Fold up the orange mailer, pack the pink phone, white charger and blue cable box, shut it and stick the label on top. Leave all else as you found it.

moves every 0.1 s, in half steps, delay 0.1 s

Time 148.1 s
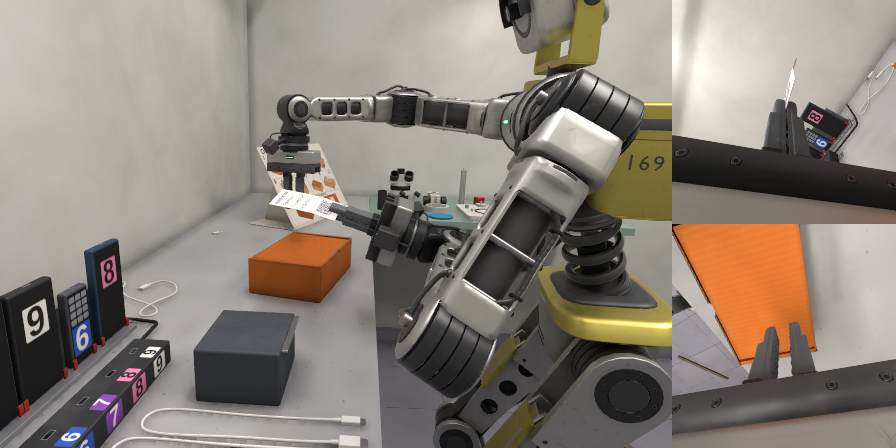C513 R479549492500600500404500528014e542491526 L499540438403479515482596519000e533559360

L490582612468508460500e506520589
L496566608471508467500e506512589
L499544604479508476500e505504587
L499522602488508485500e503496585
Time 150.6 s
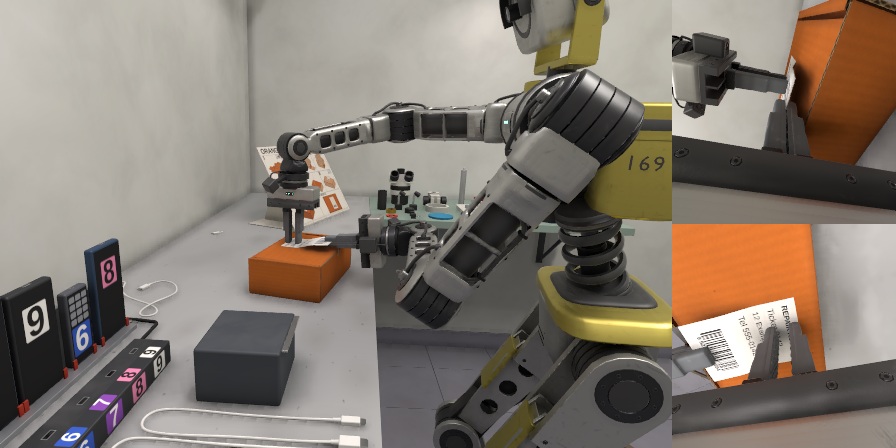C513 R479569492500600500404500528014e541501525 L498566486405510528510599497000e539561400

L500494500
L500490500
L500494500
L506496499
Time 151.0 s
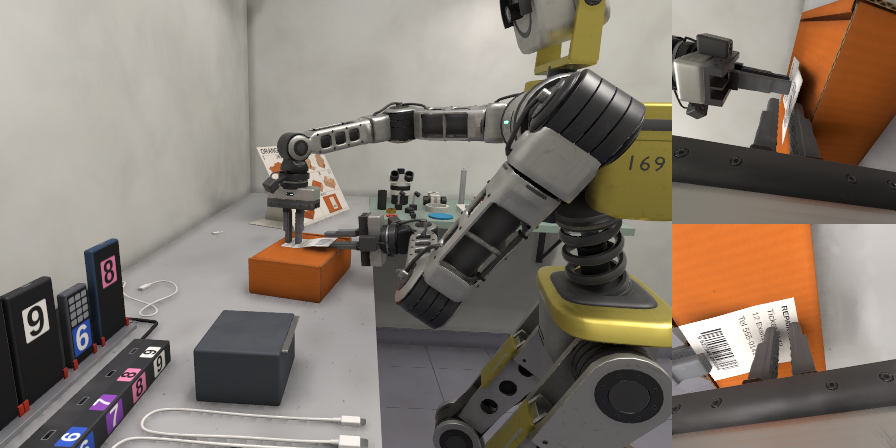C513 R479569492500600500404500528014e541501525 L497564486405510528510599497013e539560400

L531496489
R502508500 L555492480
R504492500 L542488466
R510476497 L513486453
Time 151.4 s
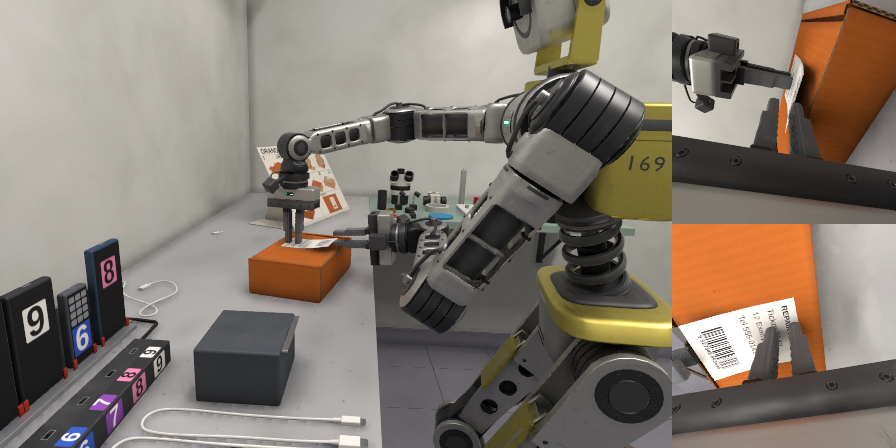C513 R479569492500600500404500528014e541500526 L506563483405511528510599497013e541563396

R529474491 L502484446
R548492485 L499484450e484500458
R539518490 L499490470
R521536494
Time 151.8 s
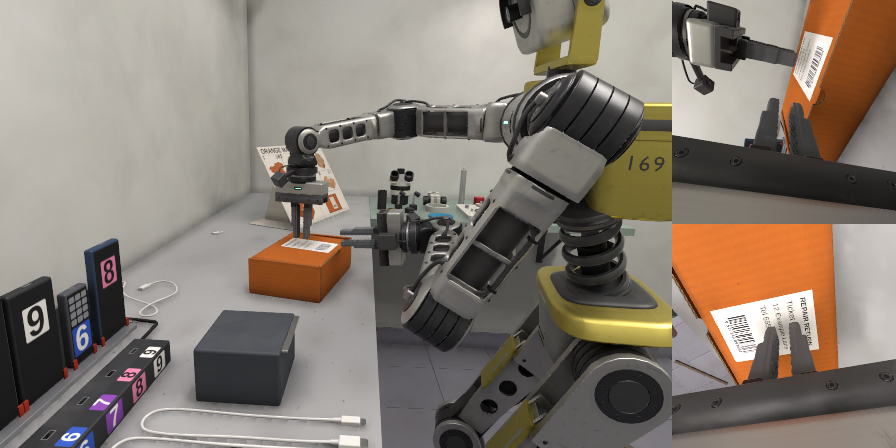C513 R486566489500600500404500528014e545499530 L506560472405511528510599497013e539564388

R508528497
R502508500
R504492498
R512476497
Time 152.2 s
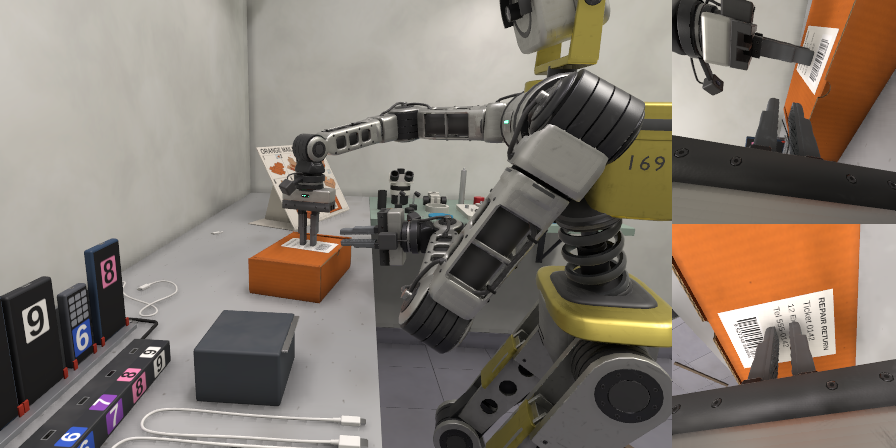C513 R488570489499600500404499528014e545500531 L506560472405510528510599497013e539564388

R531474491
R548492487e518488520
R538518488e511500513
R519536494e502512502
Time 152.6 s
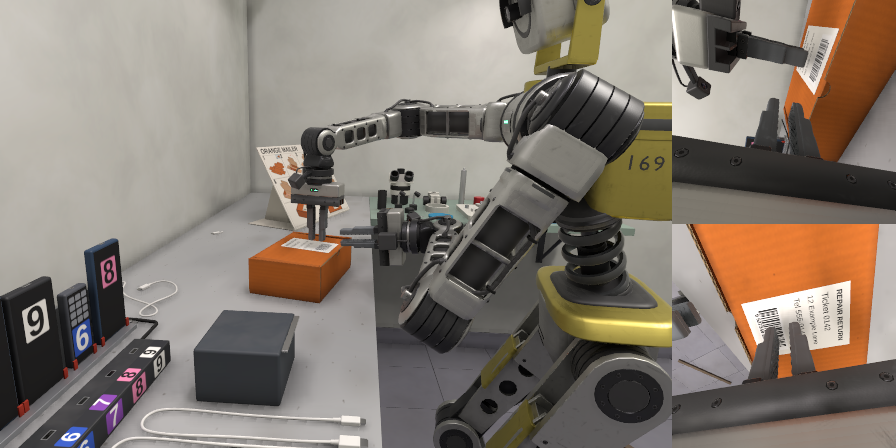C513 R495567487500600500404500528014e548498534 L506559472405510528510599497013e539563388

R508528497
R502506500 L500492500
R502488500 L500470500
R502462500500500498531 L500448500500500500527
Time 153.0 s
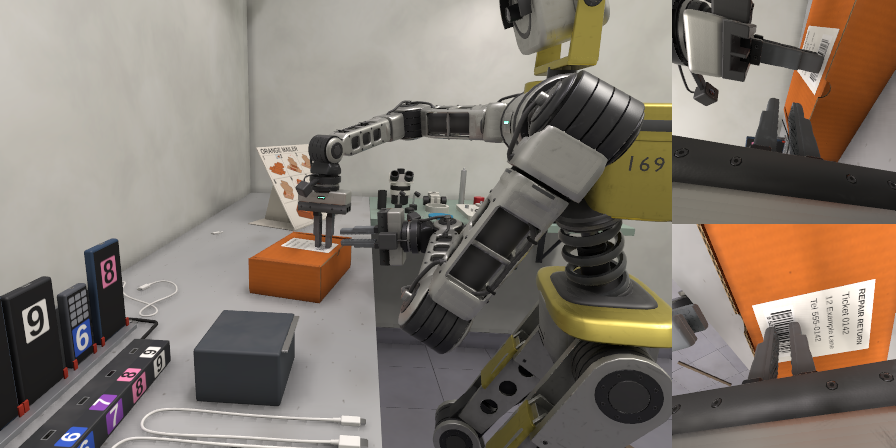C513 R497570487500600500404499528014e548499534 L506558472405510528510599497013e538564388

R500430500 L500460500
R500412500 L500486500
R500412500
R500424500e506462501
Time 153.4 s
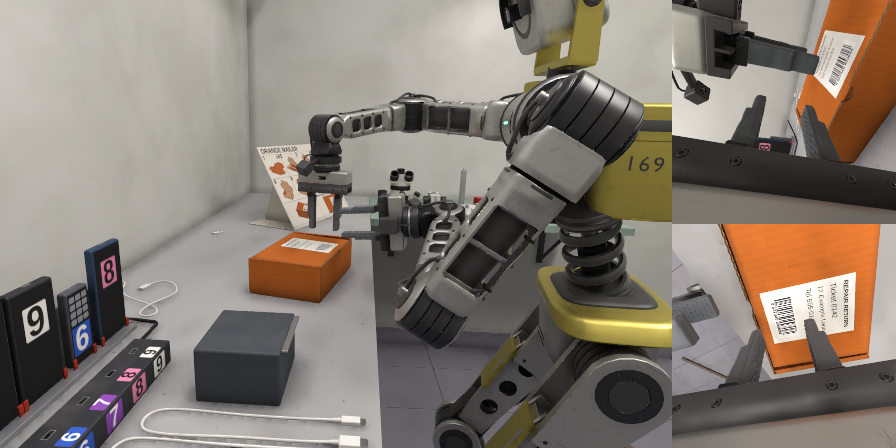C513 R497554487500600500404500528045e550491535 L506552472405511528510599497040e538563390

R500456500e502474498 L500500500
R500486500
hold
hold
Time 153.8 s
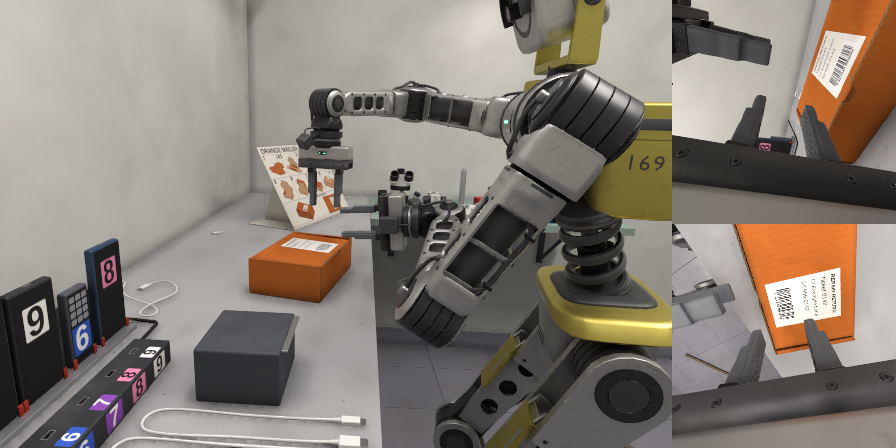C513 R497546487500600500404500528045e550488535 L506552472405510528510599497040e538563389

L503482470
L507466438
L508460426e484498446
L505464432e496502449
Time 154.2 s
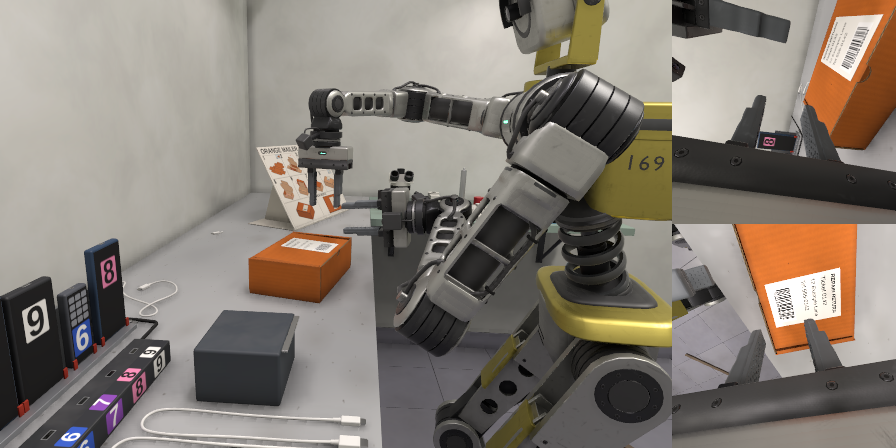C513 R497546486500600500404500528045e550488535 L507546461405511528510599497040e536563382

L503478458e505504468
hold
hold
hold
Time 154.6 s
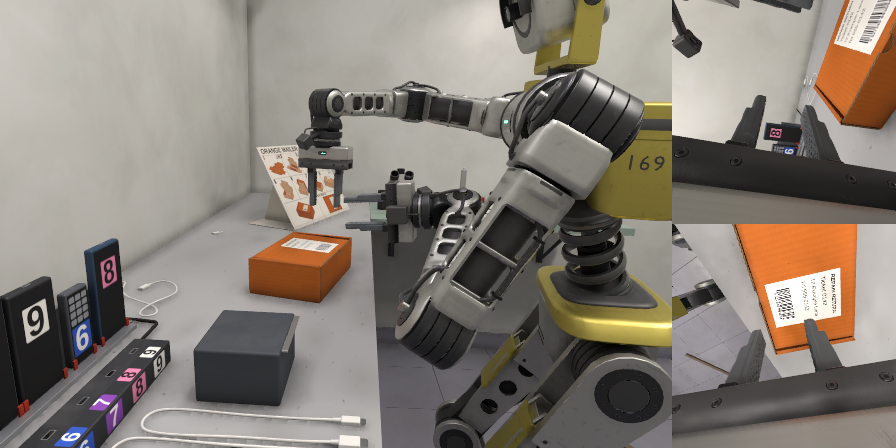C513 R497546487500600500404500528045e550488535 L508543456405511528510599497040e536563377

hold
hold
hold
hold
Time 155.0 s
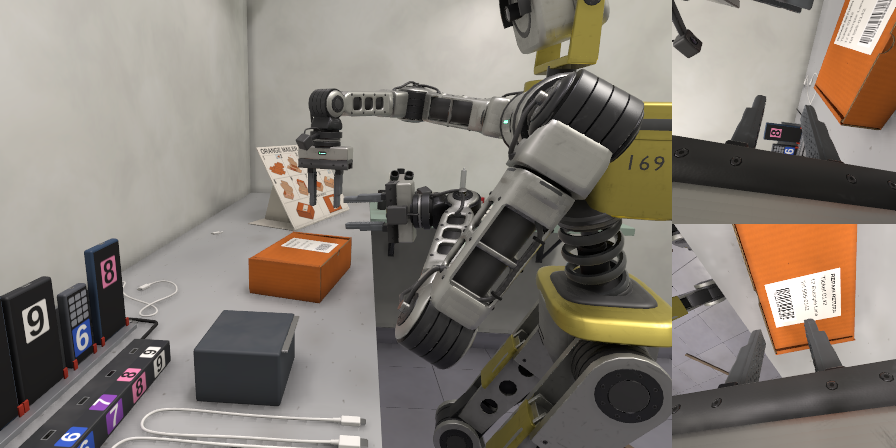C513 R497546487500600500404500528045e550488535 L508543456405510528510599497040e536563378

hold
hold
hold
hold
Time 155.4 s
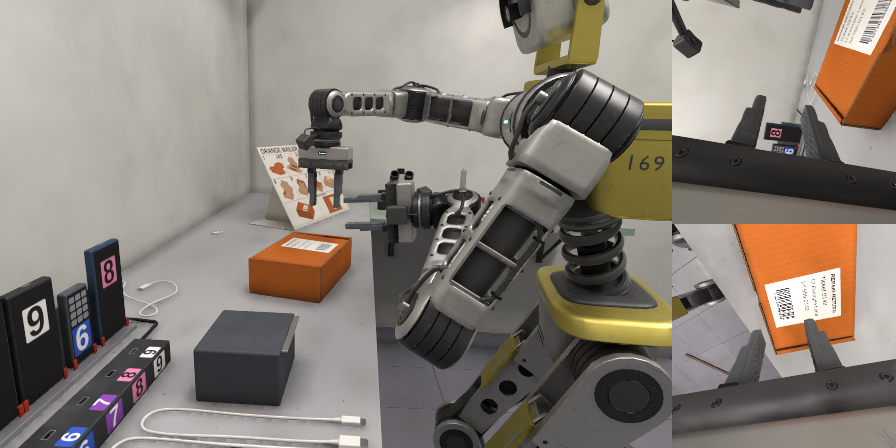C513 R497546487500600500404500528045e550488535 L508543456405510528510599497040e536563378

done
